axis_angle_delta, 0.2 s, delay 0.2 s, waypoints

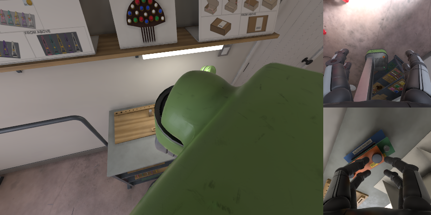R 132 -763 968, 0 0 -100, -99 16 0, 33, tips 18 -25 146, 18 24 146, -18 24 146, -18 -24 146. L 47 570 1059, 0 0 -100, 100 -9 0, 126, tips 18 74 147, 18 -74 147, -18 -74 147, -18 74 147. Base. Head -60 52. Camera 68 -67 1666, 31 -54 -78, -87 -50 0

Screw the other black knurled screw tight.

right position: -0.9 -0.1 -0.7; rotation: 0.00 0.00 1.00 29.5; gripper: 3.3; thumb: 0.0 -0.1 0.0; index: 0.0 0.0 0.0; middle: 0.0 0.0 0.0; ring: 0.0 0.0 0.0
left position: 0.0 -0.1 0.0; rotation: -0.80 0.60 0.01 0.1
base: 0.0 0.0 0.0
head: -0.1 0.0
